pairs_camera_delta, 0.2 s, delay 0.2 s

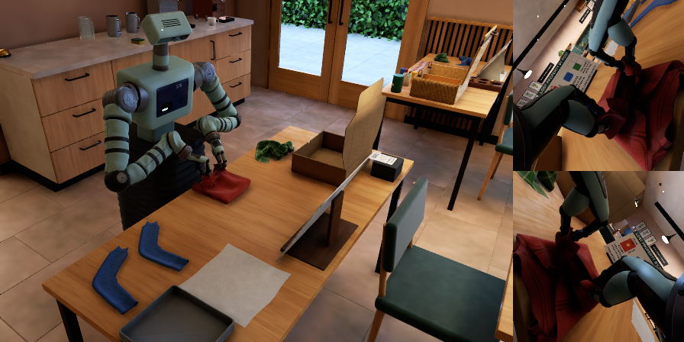R -214 20 1741, 22 92 34, 97 -15 -21, 0, tips 12 32 104, 18 40 105, 4 40 104. L -154 -23 1818, 22 91 34, -45 -21 87, 0, tips 12 -27 105, 18 -40 105, 3 -39 105. Base. Camera 968, 2 -87 -50

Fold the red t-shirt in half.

R: position x=-10 y=+16 z=+16 rotation rx=-0.6 ry=-0.9 rz=-1.0 thumb thumb_x=+5 thumb_y=+32 thumb_z=-18 index index_x=-3 index_y=-23 index_z=-14 middle middle_x=+1 middle_y=-9 middle_z=-6 | L: position x=-11 y=+17 z=+17 rotation rx=-0.4 ry=+1.0 rz=+0.0 thumb thumb_x=+5 thumb_y=-37 thumb_z=-19 index index_x=-4 index_y=+24 index_z=-15 middle middle_x=+2 middle_y=+12 middle_z=-8 | base forward=+0 left=+0 turn_left=+0.0
